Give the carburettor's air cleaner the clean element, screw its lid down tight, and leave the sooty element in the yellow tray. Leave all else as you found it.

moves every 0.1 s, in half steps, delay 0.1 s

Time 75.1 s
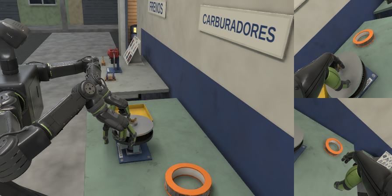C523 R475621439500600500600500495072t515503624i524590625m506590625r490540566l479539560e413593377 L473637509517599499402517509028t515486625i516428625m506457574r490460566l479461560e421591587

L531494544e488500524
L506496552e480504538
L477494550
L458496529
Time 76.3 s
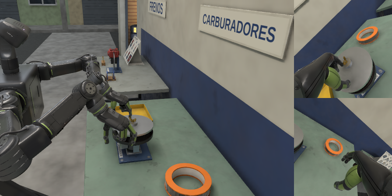C523 R476620439500600500600500495072t515503624i524590625m506590625r490540566l479539560e413593377 L472637520517599498402517508033t515486624i514420625m506457574r490460566l479461560e415591597

L515496451e525492456
L539498468i502501500
L549498503
L540498536i501496501
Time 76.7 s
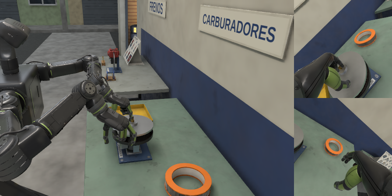C523 R475620439500600500600500495072t515503624i524590625m506590625r490540566l479539560e413593377 L475636511517599499402517508030t515486625i515426625m506457574r490460566l479461560e420590588

L511498557i500494501
L480498556i499494501
L457498533i498495500
L443498501
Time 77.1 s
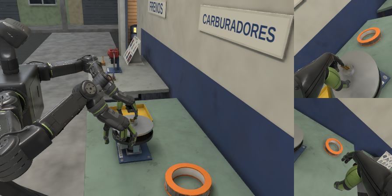C523 R476621439500600500600500495072t515503624i524590625m506590625r490540566l479539560e413593377 L479636520517599498402517509033t515486625i517419626m506457574r490460566l479461560e417591595

L457496468i499503500e511492482
L480496448e526492458
L514498449i501507500e527496453
L539498466i502506500
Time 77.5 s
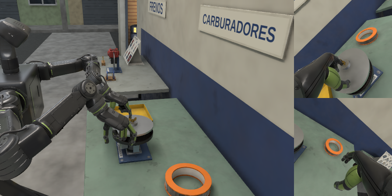C523 R475620439500600500600500495072t515503624i524590625m506590625r490540566l479539560e413592377 L471636516517598499402517508034t515486624i513416626m506457574r490460566l479461560e418590593

L548498499i502502500
L541496532
L513498555i500496500
L481498558i499495500
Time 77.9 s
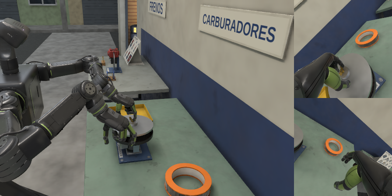C523 R475621439500600500600500495072t515503624i524590625m506590625r490540566l479539560e413593377 L480636514517599499402517509030t515486625i516426625m506457574r490460566l479461560e420591590

L455498535i499496500e477494536
L444498503i499499500
L457496468i499502500
L482498446i500505500
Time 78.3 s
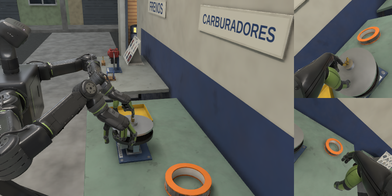C523 R475620440500600500600500495072t515503624i524590625m506590625r490540566l479539560e413593377 L473636521517598498402517509034t515486625i515416625m506457574r490460566l479461560e415590597

L514498447
L539498466i502505500
L548498499
L542498534e492500515
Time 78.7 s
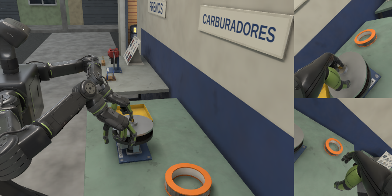C523 R475620439500600500600500495072t515503624i524590625m506590625r490540566l479539560e413593377 L475636511517599499402517508030t515486624i515424625m506457574r490460566l479461560e420591588

L513498555i500496500e480498538
L480498556i500495500e473498547
L455498535i499496500e477498536
L444496505e492496511
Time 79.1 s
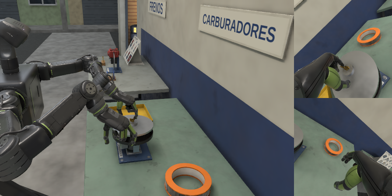C523 R476621439500600500600500495072t515503624i524590625m506590625r490540566l479539560e413592377 L479636519517599498402517509032t515486625i516420625m506457574r490460566l479461560e417591595

L457496468e511496482
L482496446i500505500
L514498449i501505500
L539498466i502504500
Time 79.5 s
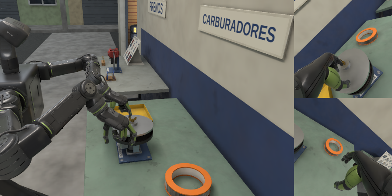C523 R475620439500600500600500495072t515503624i524590625m506590625r490540566l479539560e413592377 L471636516517598499402517508033t515486625i513418625m506457574r490460566l479461560e418590593

L549498501
L542498534
L513498555i500496501
L480498556i500495501e474496542
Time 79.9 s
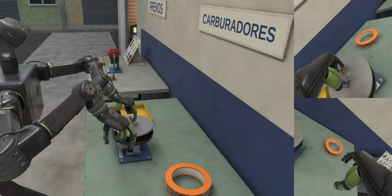C523 R475621439500600500600500495072t515503624i524590625m506590625r490540566l479539560e413592377 L480636514517599499402517509030t515486624i516425625m506457574r490460566l479461560e420591590

L457498535i499496500e477492536
L444496503
L457496468
L480498448i500505500
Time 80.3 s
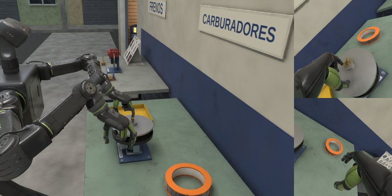C523 R475620440500600500600500495072t515503624i524590625m506590625r490540566l479539560e413592377 L473636521517598498402517509035t515486625i515416625m506457574r490460566l479461560e415590597

L512498449i501506500
L539498466
L548500497i502502500
L541498532e494496511
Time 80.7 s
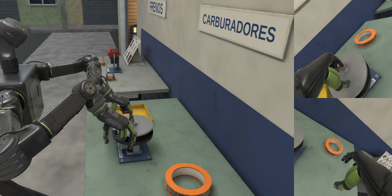C523 R475620439500600500600500495072t515503624i524590625m506590625r490540566l479539560e413593377 L475635511517599499402517508030t515486624i515424625m506457574r490460566l479461560e420591588

L510498551i500498500
L482496551
L481496531
L491498509
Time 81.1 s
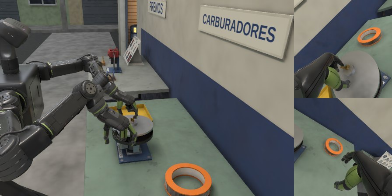C523 R476620439500600500600500495072t515503624i524590625m506590625r490540566l479539560e413593377 L479636520517599498402517509032t515486625i515421625m506457574r490460566l479461560e417590595

hold
hold
hold
hold
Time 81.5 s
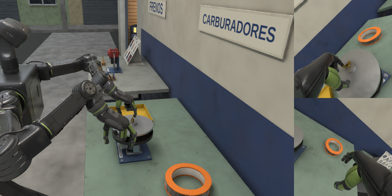C523 R476621439500600500600500495072t515503624i524590625m506590625r490540566l479539560e413593377 L478636521517599498402517509032t515486625i515421625m506457574r490460566l479461560e416591596

L516494500501490506500t500488500i500511500
L534494495500482512500
L531494493500478514500t500489500i500511500
L518494497500478514500t500492498i500508498l500500499
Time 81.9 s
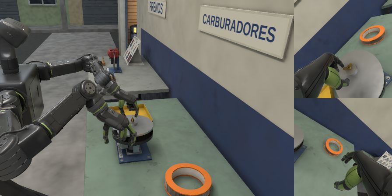C523 R475620439500600500600500495072t515503624i524590625m506590625r490540566l479539560e413593377 L482635520512599499401512502020t515478625i515428625m506457574r490460566l479461560e419590591

L506492499498478514500t500498500i500503500l499500500
L496492499498478514500t500492498i501508498m500500499l500500499
L494494499499486508500t500501501i500499501m500500501r500500501l500500501
Lt500493499i500506499m500500499r500500499l501500499
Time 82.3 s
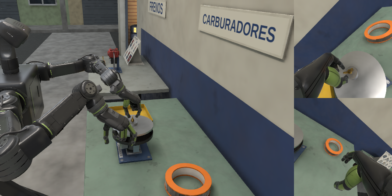C523 R475620439500600500600500495072t515503624i524590625m506590625r490540566l479539560e413593377 L484634519501600500401501485011t515471624i516435625m506457574r490460566l478461559e422588584

L498498502t500504501i499496501m500500501r500500501l501500500
hold
Lr500500501l500500501
hold
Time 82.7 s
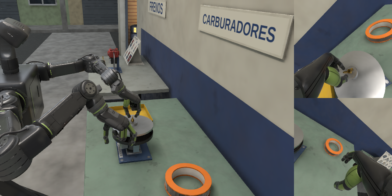C523 R475620439500600500600500495072t515503624i524590625m506590625r490540566l479539560e413593377 L483634519500600500401500483010t515471624i515435625m506457574r490460566l479461559e422588584

Lt500495500i500503500
L498498502500496500500
L498498502500492500500t500494500
L498498500500490500500t500496500i500503500
